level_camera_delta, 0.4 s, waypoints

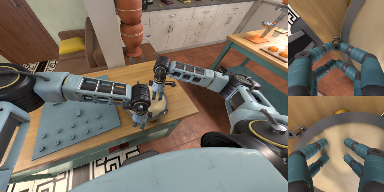R 79 489 351, 0 100 0, -10 0 -99, 30, tips 19 -23 131, 19 23 131, -19 23 131, -19 -23 131. L -12 484 182, 0 100 -1, 33 1 94, 9, tips 18 13 130, 19 -12 131, -19 -6 127, -19 5 128. Base. Head -18 54. Camera 548, 0 81 58, 100 0 0

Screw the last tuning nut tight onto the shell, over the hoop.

R501504500500500500499t500500501i500499500m500501501r500500501 L487500489500618500491t500488495i500521490m500511494r500489494 B500500500
